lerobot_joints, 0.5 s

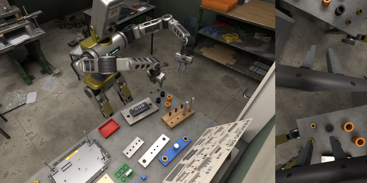R joints 119 6 -119 94 -56 51 -12, 410 73 116, 2 26 -96, 100 -10 0, 42. L joints 108 54 -106 92 -68 79 -51, 480 246 142, 2 -26 -97, -100 -8 0, 27. Torso joints 387. Base. Camera 836 -658 935, -44 53 -73, 79 61 -3
{"right_j1.pos": 119.0, "right_j2.pos": 5.5, "right_j3.pos": -118.7, "right_j4.pos": 93.7, "right_j5.pos": -56.3, "right_j6.pos": 50.8, "right_j7.pos": -12.1, "right_grip.pos": 38, "left_j1.pos": 108.2, "left_j2.pos": 54.4, "left_j3.pos": -105.6, "left_j4.pos": 91.8, "left_j5.pos": -67.7, "left_j6.pos": 79.5, "left_j7.pos": -50.8, "left_grip.pos": 24, "t1.pos": 386.7, "forward.pos": 0.0, "left.pos": 0.0, "turn_left.pos": 0.0}

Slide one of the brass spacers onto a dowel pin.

{"right_j1.pos": 128.8, "right_j2.pos": -6.7, "right_j3.pos": -131.9, "right_j4.pos": 107.1, "right_j5.pos": -63.8, "right_j6.pos": 29.8, "right_j7.pos": 34.4, "right_grip.pos": 38, "left_j1.pos": 108.3, "left_j2.pos": 54.4, "left_j3.pos": -105.6, "left_j4.pos": 91.9, "left_j5.pos": -67.8, "left_j6.pos": 79.3, "left_j7.pos": -49.9, "left_grip.pos": 24, "t1.pos": 386.7, "forward.pos": 0.0, "left.pos": 0.0, "turn_left.pos": 0.0}
